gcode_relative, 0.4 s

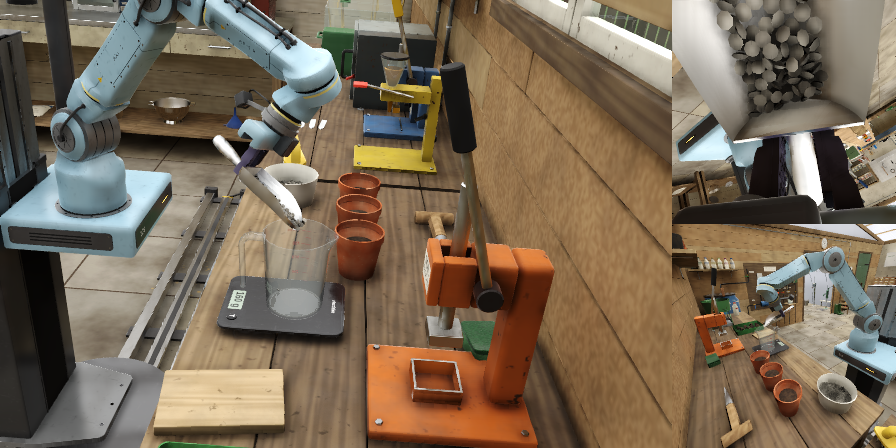R 462 -288 251, -54 -13 -83, -31 -89 34, 17. Camera 628 -1308 668, 0 89 -45, 100 4 7

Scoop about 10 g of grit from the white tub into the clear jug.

G91 G1 X6.6 Y-7.5 Z8.6 A-7.8 B13.7 C6.7 S0.0
